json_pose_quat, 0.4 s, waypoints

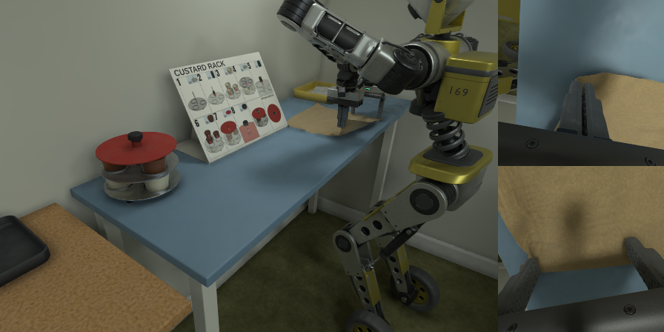R 316 -155 21, -1 0 -100, 98 21 -1, 97. L 257 109 57, 0 0 -100, 98 18 -1, 2. Base. Camera -348 1077 463, 66 -59 -46, -66 -75 0
{"right": {"position": [0.316, -0.155, 0.021], "rotation": [0.004, -0.628, -0.778, 0.003], "gripper": 0.097}, "left": {"position": [0.257, 0.109, 0.057], "rotation": [0.001, -0.639, -0.769, 0.003], "gripper": 0.002}, "base": [0.000, 0.000, 0.000]}

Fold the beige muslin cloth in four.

{"right": {"position": [0.304, -0.154, 0.025], "rotation": [0.002, -0.550, -0.835, 0.000], "gripper": 0.086}, "left": {"position": [0.256, 0.106, 0.053], "rotation": [0.000, -0.639, -0.769, -0.002], "gripper": 0.005}}
